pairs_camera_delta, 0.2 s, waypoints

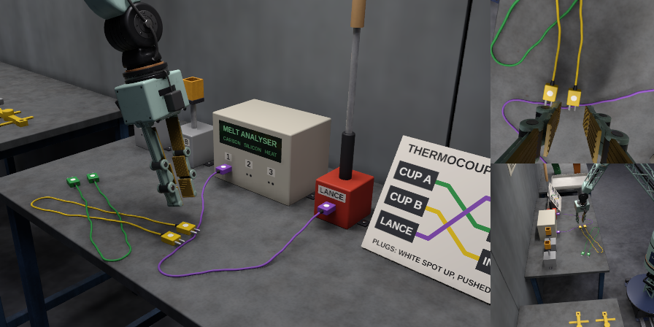R -136 57 1108, 23 94 26, 49 -35 80, 38. Base. Camera 585, 0 -92 -39

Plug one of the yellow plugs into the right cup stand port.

position x=+1 y=+26 z=+12 | base forward=+0 left=+0 turn_left=+0.0
